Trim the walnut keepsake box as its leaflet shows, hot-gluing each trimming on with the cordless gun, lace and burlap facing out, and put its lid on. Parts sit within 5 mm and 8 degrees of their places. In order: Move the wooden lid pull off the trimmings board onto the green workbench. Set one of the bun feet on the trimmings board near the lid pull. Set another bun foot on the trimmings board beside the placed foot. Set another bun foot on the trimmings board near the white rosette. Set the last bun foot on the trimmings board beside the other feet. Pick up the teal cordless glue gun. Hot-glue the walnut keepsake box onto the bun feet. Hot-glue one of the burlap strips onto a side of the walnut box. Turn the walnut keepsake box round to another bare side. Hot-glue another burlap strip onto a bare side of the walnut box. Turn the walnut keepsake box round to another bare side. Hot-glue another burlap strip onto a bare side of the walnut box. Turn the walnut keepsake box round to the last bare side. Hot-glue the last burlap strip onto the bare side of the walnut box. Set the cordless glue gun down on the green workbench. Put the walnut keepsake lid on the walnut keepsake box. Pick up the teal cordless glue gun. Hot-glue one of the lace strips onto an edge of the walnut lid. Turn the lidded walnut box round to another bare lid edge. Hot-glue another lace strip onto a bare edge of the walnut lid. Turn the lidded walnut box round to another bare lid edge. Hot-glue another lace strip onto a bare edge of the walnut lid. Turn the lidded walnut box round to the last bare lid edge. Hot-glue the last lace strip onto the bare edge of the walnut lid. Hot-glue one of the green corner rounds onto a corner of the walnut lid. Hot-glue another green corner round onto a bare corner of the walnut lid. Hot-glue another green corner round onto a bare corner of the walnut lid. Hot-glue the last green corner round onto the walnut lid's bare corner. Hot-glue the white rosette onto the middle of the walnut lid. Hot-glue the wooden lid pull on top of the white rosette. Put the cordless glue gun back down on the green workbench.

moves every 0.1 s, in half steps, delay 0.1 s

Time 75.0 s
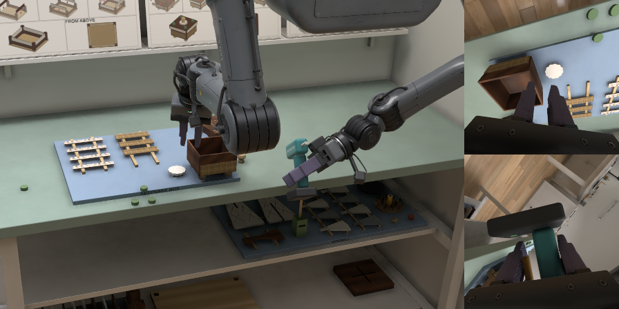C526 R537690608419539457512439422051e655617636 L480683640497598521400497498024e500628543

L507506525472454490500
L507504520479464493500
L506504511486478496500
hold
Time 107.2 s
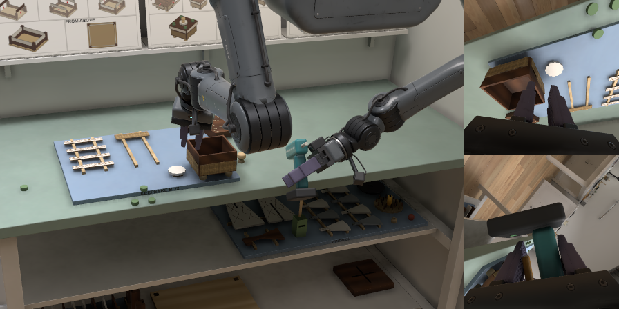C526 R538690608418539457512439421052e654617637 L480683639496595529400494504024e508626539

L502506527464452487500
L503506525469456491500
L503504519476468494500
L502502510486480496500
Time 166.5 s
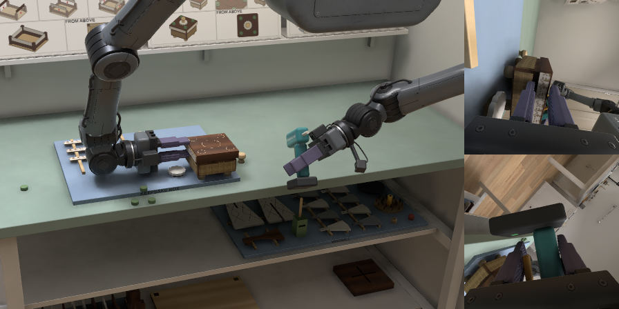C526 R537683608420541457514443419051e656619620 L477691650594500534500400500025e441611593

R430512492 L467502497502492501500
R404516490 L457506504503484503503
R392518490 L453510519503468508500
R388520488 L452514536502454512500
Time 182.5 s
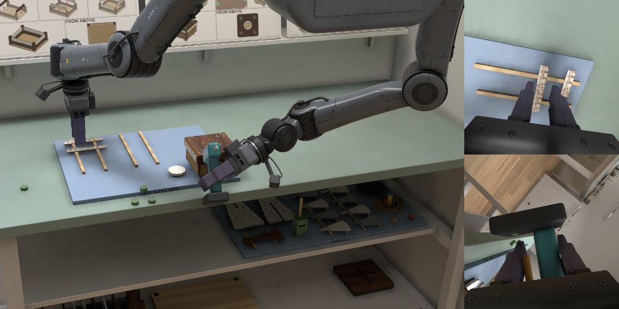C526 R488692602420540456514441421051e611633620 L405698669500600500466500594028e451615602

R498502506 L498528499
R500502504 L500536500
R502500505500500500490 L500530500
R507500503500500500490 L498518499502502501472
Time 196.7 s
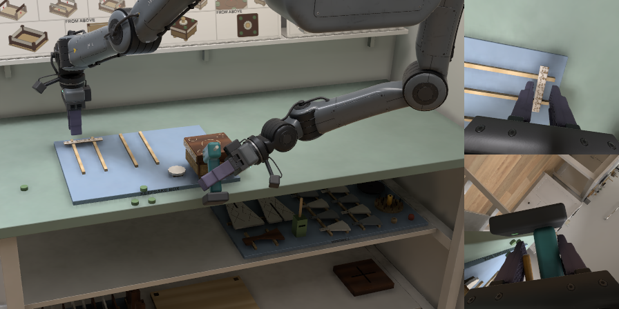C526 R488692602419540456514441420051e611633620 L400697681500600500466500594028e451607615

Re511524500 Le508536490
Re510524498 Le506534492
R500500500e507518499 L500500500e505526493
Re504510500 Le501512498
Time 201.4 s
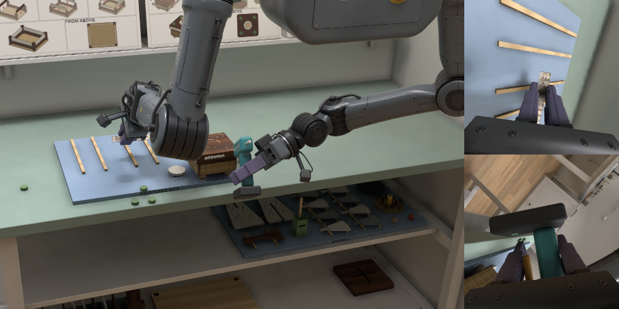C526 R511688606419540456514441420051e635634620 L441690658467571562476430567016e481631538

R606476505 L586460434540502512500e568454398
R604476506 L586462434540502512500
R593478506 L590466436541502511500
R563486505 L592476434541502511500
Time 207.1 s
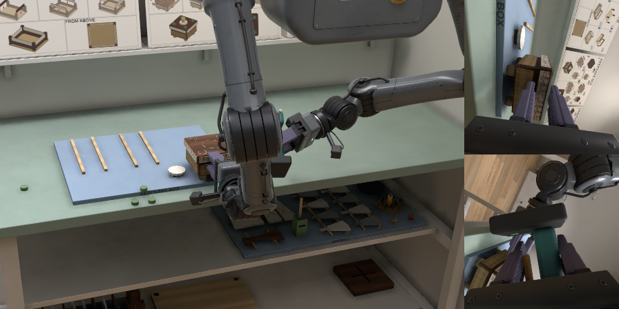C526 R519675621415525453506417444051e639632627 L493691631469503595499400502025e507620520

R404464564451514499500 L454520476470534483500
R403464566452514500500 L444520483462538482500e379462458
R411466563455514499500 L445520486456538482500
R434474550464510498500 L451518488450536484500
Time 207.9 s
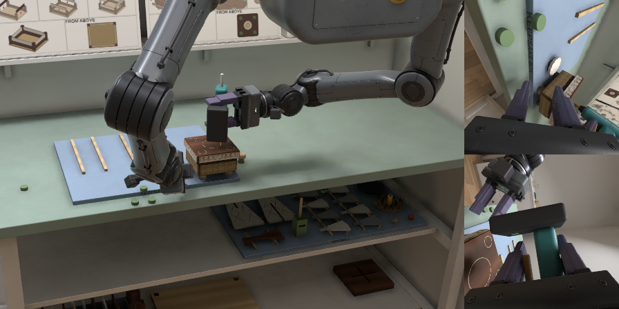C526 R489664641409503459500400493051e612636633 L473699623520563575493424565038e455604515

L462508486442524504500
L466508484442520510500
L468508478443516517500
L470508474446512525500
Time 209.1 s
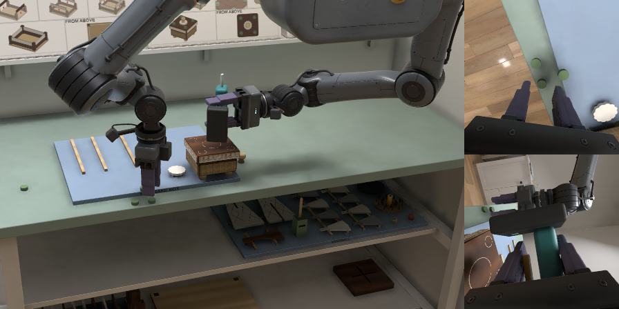C526 R489664641409503459500400492051e612636633 L457702612499600500518500598038e435609545

hold
hold
hold
R499502502498500499490 L500508500
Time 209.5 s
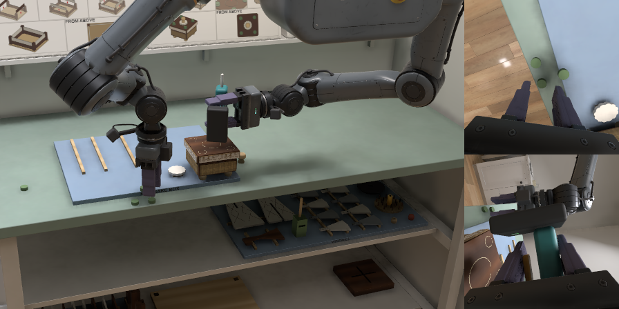C526 R489664641409503459500400492051e612636633 L458702612500600500518500598038e436609545

R501506503 L498516499
R501508503500500500500 L498526499
R500506500 L500532500
R500502500502500501490 L500526500
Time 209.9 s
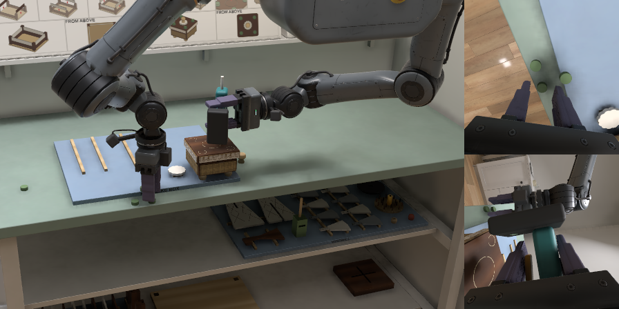C526 R489666641409504459499400493049e612636634 L458708612500600500518500598038e437611545

R500500500500500500490 L499516502
R499500502500500500490
R499500502500500500490
R500498500500500500490
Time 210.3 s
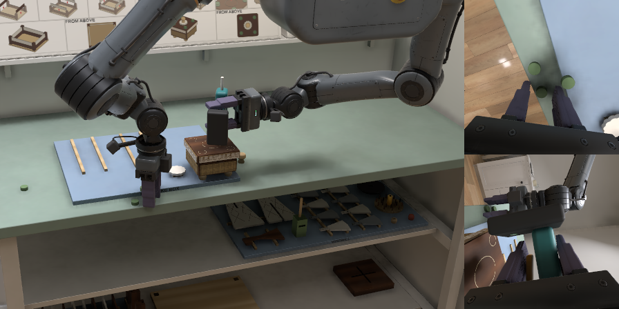C526 R489666642409504459499400492047e611636634 L458710613500600500518500598038e438611545

L498500499500500500462
hold
hold
hold
hold
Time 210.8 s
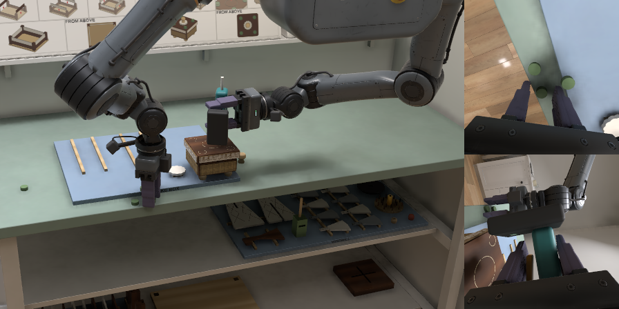C526 R489666642409504459499400493047e612636634 L457710612500600500518500598031e437611545

hold
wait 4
R500500500500500500509 L500500500500500500509
hold
hold
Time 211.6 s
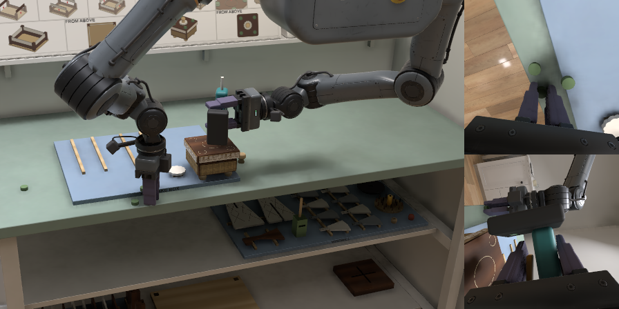C526 R489666641409504459499400492047e612636634 L457710612500600500518500598016e437611545

hold
hold
R500498500500500500509 L500498500
L500492500
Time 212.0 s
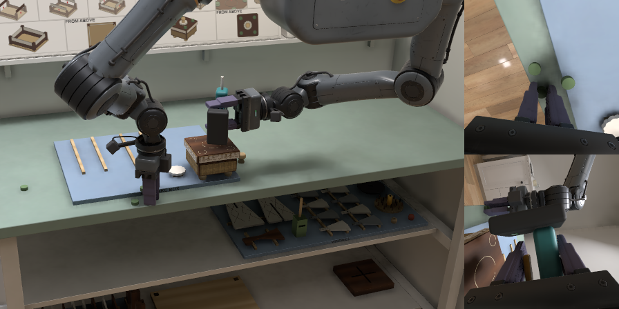C526 R489666641409504459499400492051e612636634 L457710612500600500518500598017e437611545

R500496500500500500509 L502482501502500501500e499496491
R504490500 L507464509509502504500e495488481
R513482499502502501500 L516450520518502510500
R536484502506504500500 L529446534526504515500
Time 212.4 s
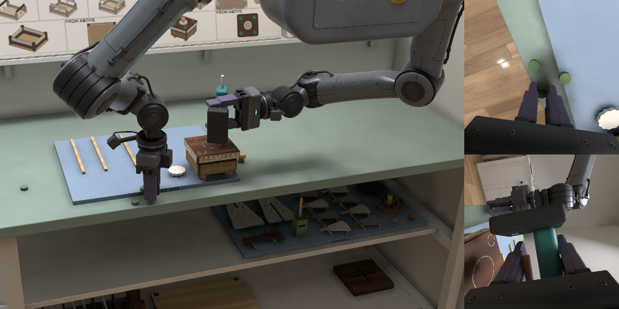C526 R490664642409504459500400492052e614636633 L458704614497600505519496598017e436608541

R557488504509504499500 L541446547531504519500
R577494508512506498500 L549444553528502520500
R589498509513506499500 L553444561522496520500
R594500509513508499500 L557448567515492517500
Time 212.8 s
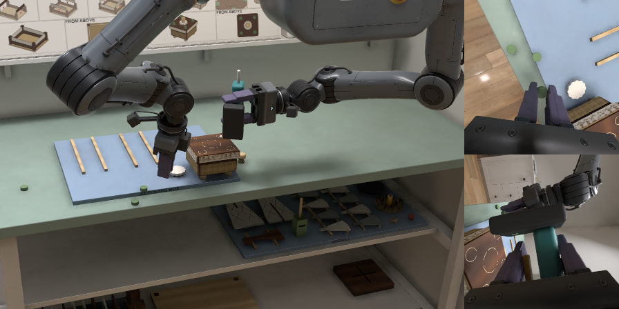C526 R503662643407508463498401484052e630635628 L467691624483595525522479595017e436608540

R581498508513506499500 L564456574504490510500
R560498506512504498500 L565464577494488504500e620606535
R531500504 L561474573488488497500e650602530
R508500501 L554486564485490489500e638578544
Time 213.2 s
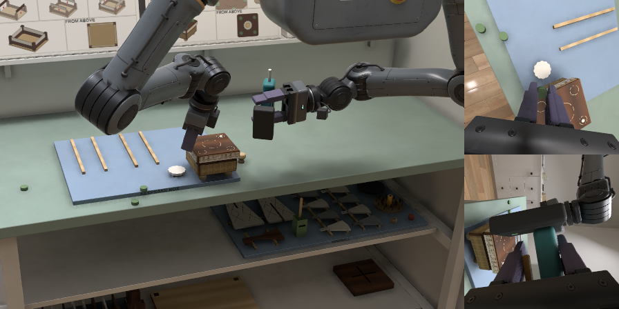C526 R520662644406512468496403475052e642631624 L482682640476594523515480597017e459627548

L545490569480492485500e632560564
L552498572476494475500e646548582
R502500501 L558502570477498471500e635530591
L543502553484500476500
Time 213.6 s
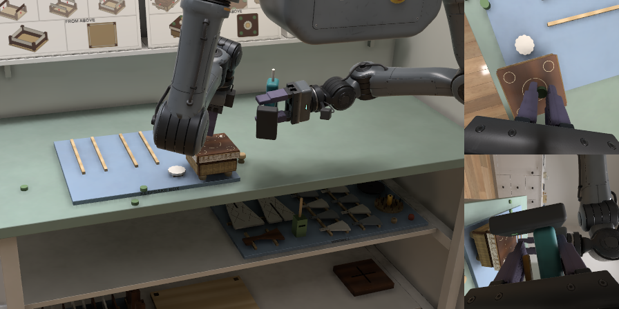C526 R520662644406512468496403476052e642631624 L493681655491599507508494599017e490638565

L522502531491500485500
L507502509496500494500
hold
hold
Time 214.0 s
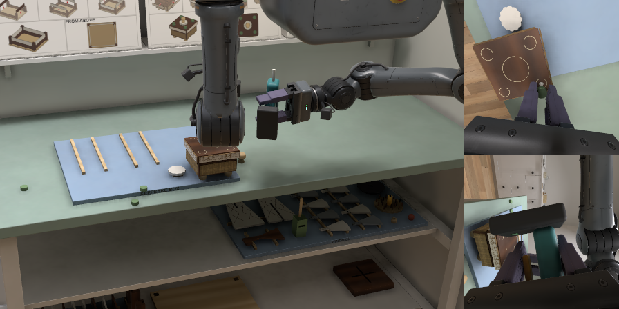C526 R520662644406512468496403476052e642631624 L498681661500600500508500600017e497638571

L499500502
L499502502500500500490
L499508502
L498516499
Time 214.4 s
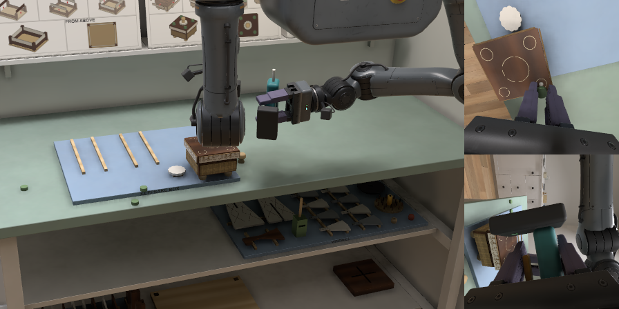C526 R520662644406512468496403476052e642631624 L498682661500600500508500600017e497638572

L498522499
L498524499
L499520502
L500514500
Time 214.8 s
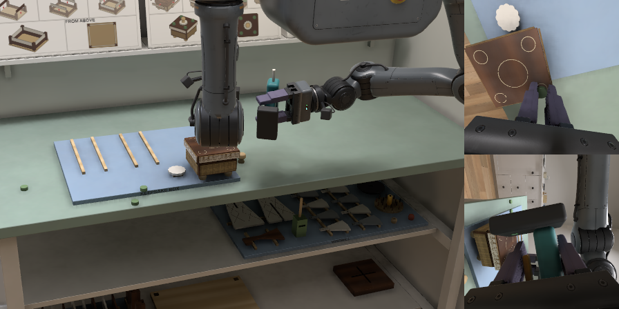C526 R520662644406512468496403476052e642631624 L497687661500600500508500600016e496638571

L500506500
L500502500500500500513
hold
hold
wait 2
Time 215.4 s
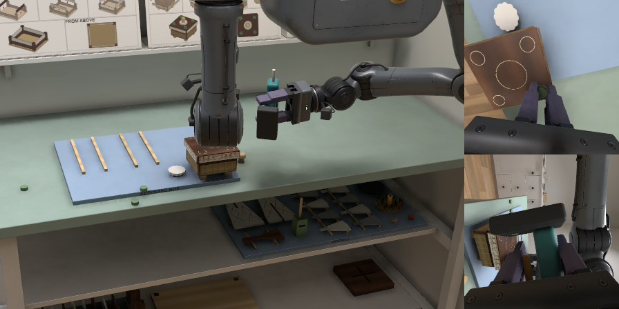C526 R520662644406512468496403476052e642631624 L497688661500600500508500600028e496638571

hold
hold
hold
R487500490497500501507 L500492500
R471502477493498501500 L497482497
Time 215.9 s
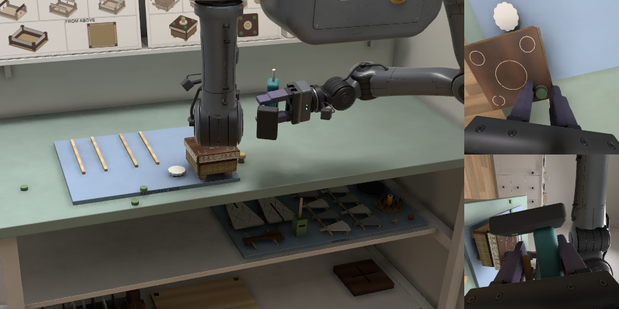C526 R519663643406511468497403476052e641632624 L497687661500600500508500600029e496638571

R445504455488494502500 L484472487
R425504441487492501500 L470470474499500502509
R416504432484492502500 L445482451496502505500
R421504435484492502500 L424498432495504507500
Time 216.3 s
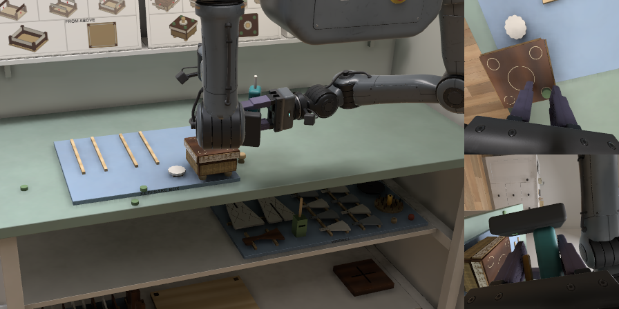C526 R504664631408506462499401486051e629636622 L490682655498600499509501600029e496638566

R442504452488494502500 L415510423493506506500
R464502472494496500500 L413516423492506503500
R485500489496498498500 L415524428495506502500
L417534429497506501500
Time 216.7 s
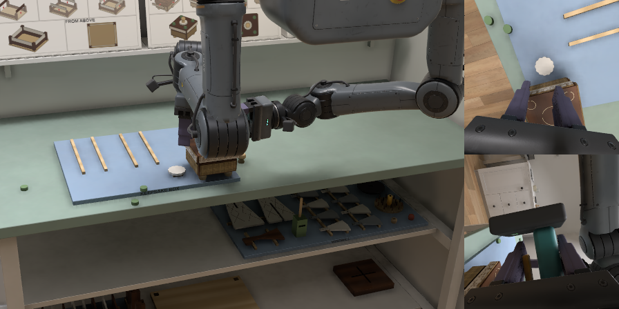C526 R495664624409503458500400492051e621637621 L472685638496600495513505599038e499637555

L419546429501506498500
L427554437504504495500
L441550449507502494500
R500500500 L457540463507502494500
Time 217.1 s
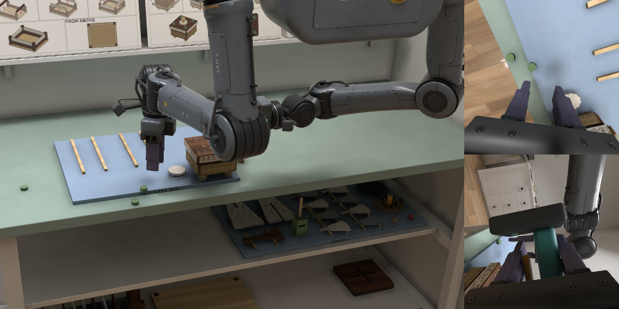C526 R495664624409503458500400493051e621637621 L456696624499600498516502599038e508635553

L475524481505502498500
L490508494
hold
hold
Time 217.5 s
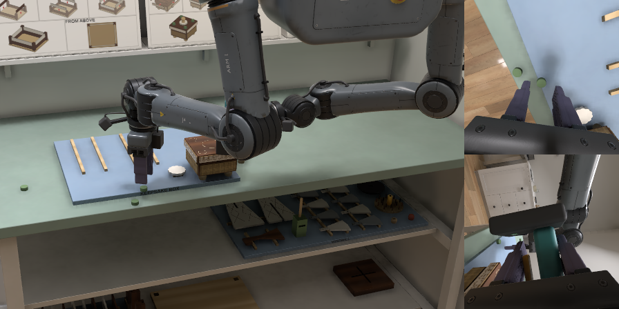C526 R495664624409503458500400493051e621637620 L452699621500600500517500598038e511635554

hold
hold
R500502500500500500490 L499508502
R500506500 L500518500
R500506500 L498528499
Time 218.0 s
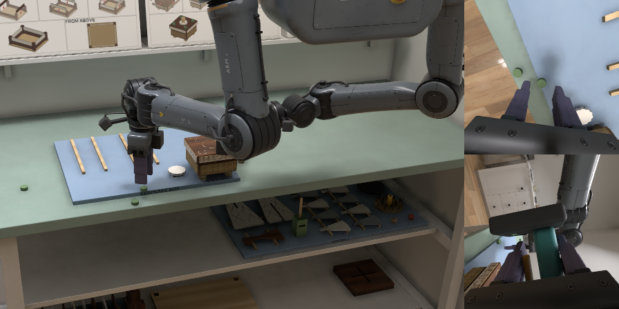C526 R495665624409503458500400493051e621637621 L452700621500600500517500598038e510635554

R500506500 L498532499
L497526501
R499500502497502501490 L499516502
R500500500498502499490 L500506500
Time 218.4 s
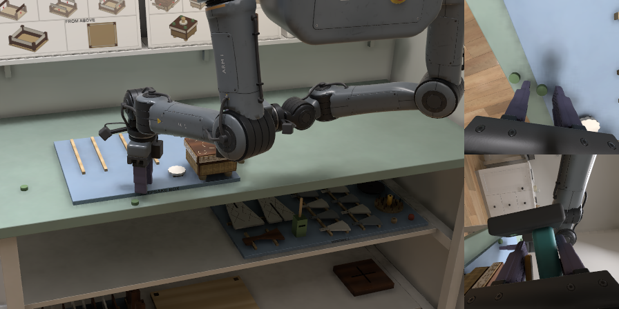C526 R495666624409503459500400493048e620637621 L452706621500600500517500599038e507635553

R500500500500500500490
R500500500500500500490
R500500500500500500490 L499500502500500500462
R500498500
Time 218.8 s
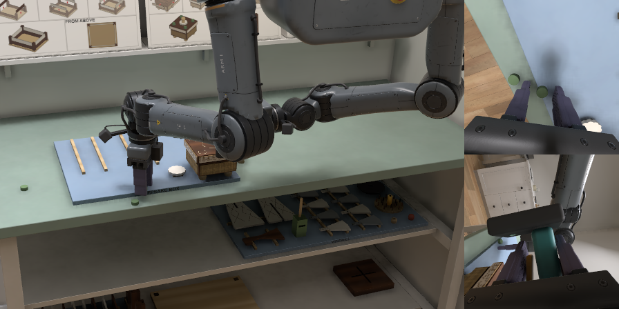C526 R495666624409503459500400493047e620637620 L452707621500600500517500599038e507635553

hold
hold
R500500500
hold
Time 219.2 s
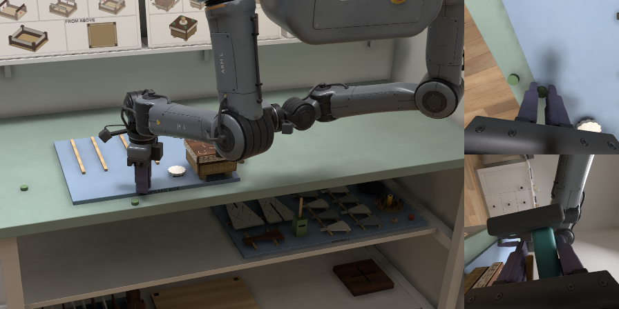C526 R495666624409503459500400493047e620637620 L452707621500600500517500599016e507635553

hold
hold
R500500500500500500509 L500500500500500500509
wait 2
R500498500 L500498500
R500498500500500500509 L500490500
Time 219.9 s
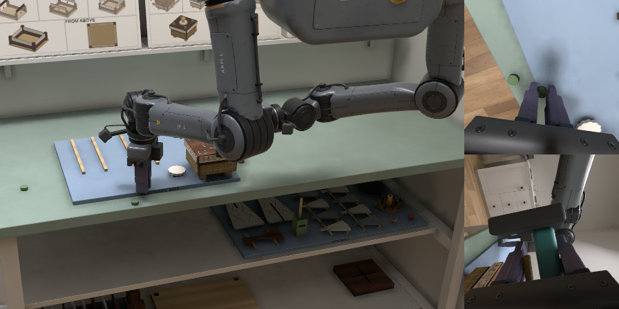C526 R495666624409503459500400493050e620637620 L452707621500600500517500599017e507635553

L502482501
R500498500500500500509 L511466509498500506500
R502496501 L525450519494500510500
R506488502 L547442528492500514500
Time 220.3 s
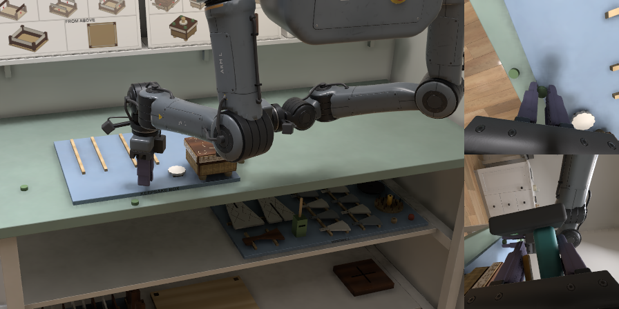C526 R495666624409503459500400493052e621637620 L455699623496600498517503598017e504635549

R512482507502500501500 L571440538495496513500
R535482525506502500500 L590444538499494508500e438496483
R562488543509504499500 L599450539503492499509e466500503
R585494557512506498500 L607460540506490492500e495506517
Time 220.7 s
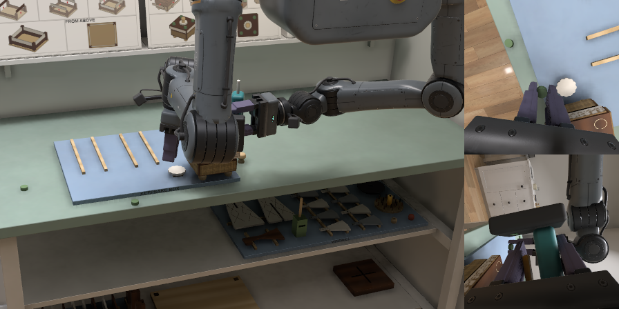C526 R502662629408505461499401489052e628636621 L473687631489599496513506599018e491634544

R595498563514508497500 L610468542506490490500e511510526
R594500565513506499500 L609480541505494489500e515510532
R588500560512506498500 L602488540503498488500
R567500547509504499500 L580494536502498490500
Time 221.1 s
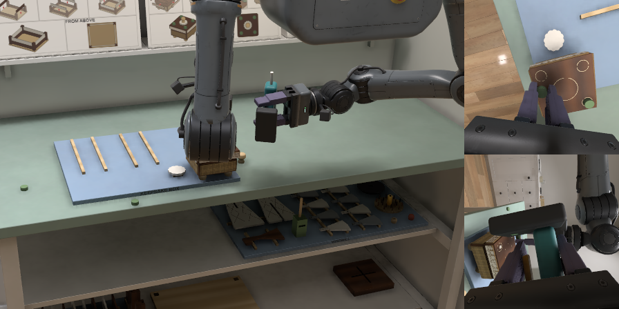C526 R523662643406510466497402479052e644630624 L496682641497600499508501600017e493636551

R543500531506504500500 L555498525
R520500515 L526500511501500498500
hold
L500502500501500498500
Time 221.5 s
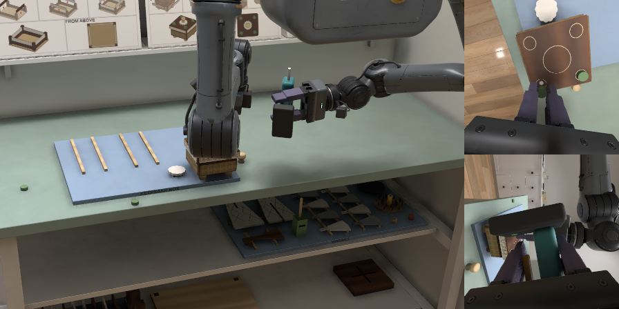C526 R529662647406511468497403476052e648628624 L504682644500600500508500600017e494637555

hold
hold
L500506500500500500490
L500512500
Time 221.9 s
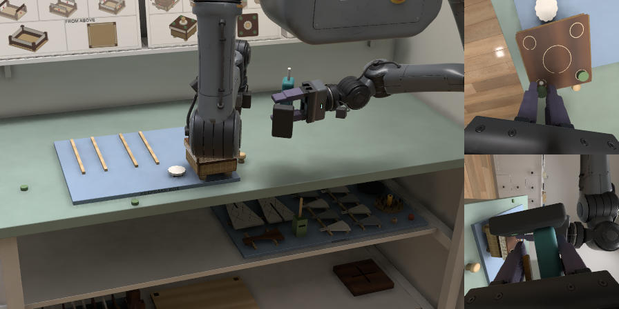C526 R529662647406511468497403476052e648628624 L504682644500600500508500600017e495637555

L501520498
L501526498
L498522499
L500514500
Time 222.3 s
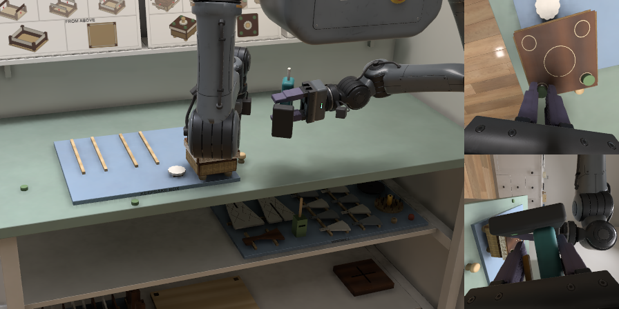C526 R529662647406511468497403476052e648628624 L504687644500600500508500600016e494637554

L500508500
L500504500500500500513
hold
hold
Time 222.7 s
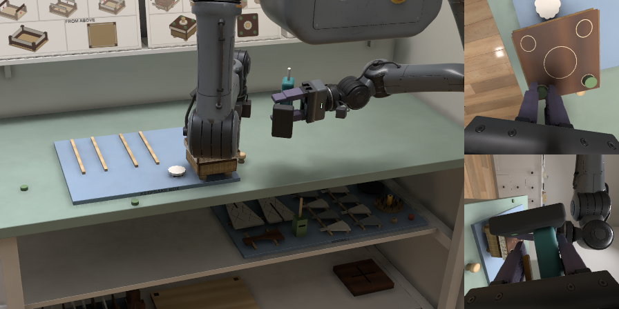C526 R529662647406511468497403476052e648628624 L504688644500600500508500600016e494637554

hold
hold
hold
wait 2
R499500502501500498507 L500490500
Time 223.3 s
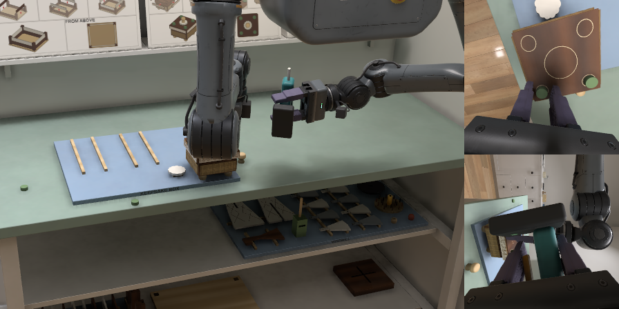C526 R529662647406511468497403476052e648628624 L504688644500600500508500600029e494637554

R497500501 L496480498
R484500498500498500500 L485474489499498502500
R471500492497498501500 L474472480497494501500
R476498494 L478480484e489498489
